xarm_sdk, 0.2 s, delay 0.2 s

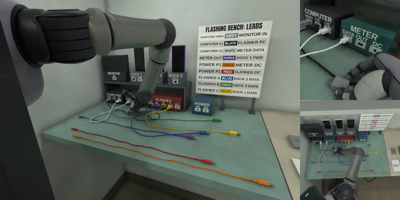R 517 -275 12, 26 57 -78, 91 -41 0, 6, tips 14 25 105, 13 52 106, 5 37 60, -8 34 53. Base. Camera -330 -268 362, 94 -13 -33, -16 -99 -5
arm.set_servo_cartesian([517.2, -274.6, 11.6, 179.7, -39.0, 66.3])
arm.set_gripper_position(68)
arm.move_thumb(13.8, 25.4, 104.6)
arm.move_index(13.3, 52.4, 105.8)
arm.move_middle(5.1, 36.6, 60.0)
arm.move_ring(-8.3, 33.8, 53.1)
base.move(0.0, 0.0, 0.0)

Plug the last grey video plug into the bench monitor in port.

arm.set_servo_cartesian([517.0, -274.6, 24.9, 180.0, -38.9, 66.1])
arm.set_gripper_position(0)
arm.move_thumb(13.9, 39.7, 100.6)
arm.move_index(15.3, 38.2, 101.0)
arm.move_middle(5.1, 36.6, 55.3)
arm.move_ring(-8.3, 33.9, 50.1)
